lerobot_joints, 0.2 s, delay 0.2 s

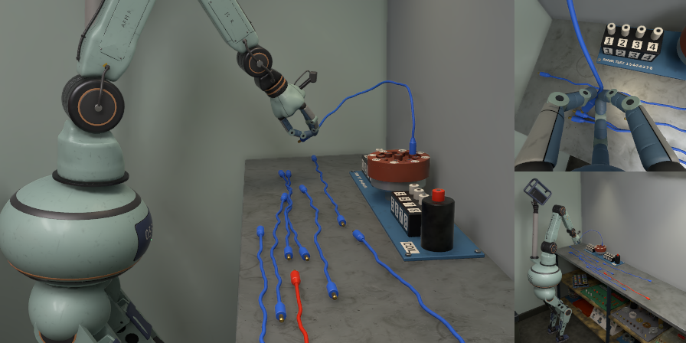R joints -25 14 126 10 -6 121, 473 228 139, 56 28 -78, -17 -88 -44, 1, tips 0 -14 146, 4 3 146, -6 4 143. Torso joints 276. Base. Camera 331 -1282 432, 0 97 -25, 100 -1 -5
{"j1.pos": -24.5, "j2.pos": 14.4, "j3.pos": 125.8, "j4.pos": 9.9, "j5.pos": -6.4, "j6.pos": 120.8, "grip.pos": 1, "thumb_x.pos": 0.0, "thumb_y.pos": -14.3, "thumb_z.pos": 146.2, "index_x.pos": 3.7, "index_y.pos": 2.6, "index_z.pos": 146.2, "middle_x.pos": -5.7, "middle_y.pos": 4.1, "middle_z.pos": 142.7, "t1.pos": 275.9, "forward.pos": 0.0, "left.pos": 0.0, "turn_left.pos": 0.0}

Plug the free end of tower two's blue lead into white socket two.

{"j1.pos": -24.5, "j2.pos": 20.1, "j3.pos": 125.5, "j4.pos": 16.7, "j5.pos": -31.6, "j6.pos": 97.9, "grip.pos": 15, "thumb_x.pos": 0.0, "thumb_y.pos": 10.7, "thumb_z.pos": 130.2, "index_x.pos": -26.4, "index_y.pos": -15.4, "index_z.pos": 118.2, "middle_x.pos": 16.3, "middle_y.pos": -9.9, "middle_z.pos": 123.7, "t1.pos": 275.9, "forward.pos": 0.0, "left.pos": 0.0, "turn_left.pos": 0.0}
